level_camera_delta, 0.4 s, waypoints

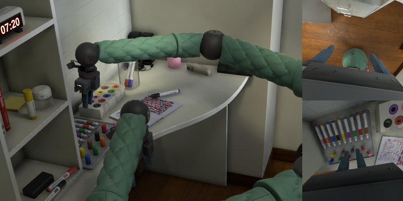R -303 857 1548, -14 99 6, 39 0 92, 21. L -93 903 1167, 0 100 0, 45 0 90, 110. Base. Camera 1768, -3 49 87, 100 7 0

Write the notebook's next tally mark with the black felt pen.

R419544450503499505500 L500500500 B500500500
